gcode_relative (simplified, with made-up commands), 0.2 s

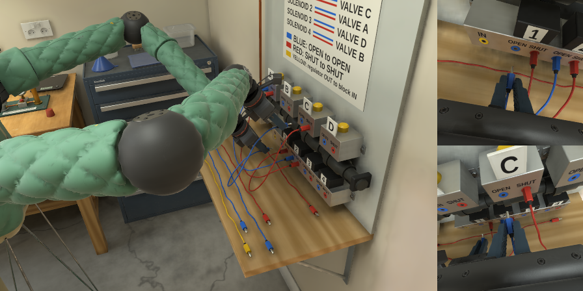R 923 -84 228, 64 0 -77, 0 -100 -1, 13. L 923 43 64, 64 1 -77, 0 -100 -1, 13. Base. Camera 519 -927 757, 20 82 -54, 96 -28 -7

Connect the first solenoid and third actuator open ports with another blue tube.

T1 G91 G1 X5.5 Y0.0 Z0.2 A-0.1 B-0.3 C0.0 S0.0
T2 G91 G1 X5.8 Y-0.3 Z-0.7 A0.0 B0.0 C0.0 S0.0
